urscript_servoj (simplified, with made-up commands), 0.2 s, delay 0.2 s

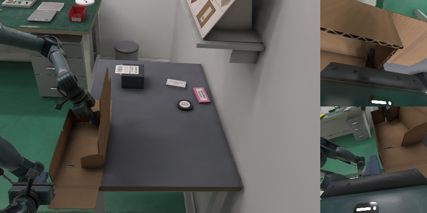R joints 18 65 -45 105 -50 53 -92, 355 -171 866, 1 91 -41, 100 -1 0, 0. L joints 53 37 -74 110 -143 83 -112, 474 129 838, 42 -1 -91, 2 100 0, 3. Torso joints 402. Base. Camera 637 -713 1605, 9 77 -63, 100 -6 8
right: servoj([0.3078, 1.1333, -0.7877, 1.8395, -0.8652, 0.9222, -1.6071])
right: rq_move(255)
left: servoj([0.9164, 0.6498, -1.2859, 1.9167, -2.4893, 1.4440, -1.9596])
left: rq_move(249)
set_torso([0.402])
set_base([0.000, 0.000, 0.0000])

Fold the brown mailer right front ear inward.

right: servoj([0.4993, 0.9350, -0.8500, 1.6733, -0.9844, 0.9866, -1.4771])
right: rq_move(254)
left: servoj([0.9028, 0.6497, -1.2968, 1.8980, -2.4968, 1.4201, -1.9664])
left: rq_move(246)
set_base([0.000, 0.000, 0.0002])
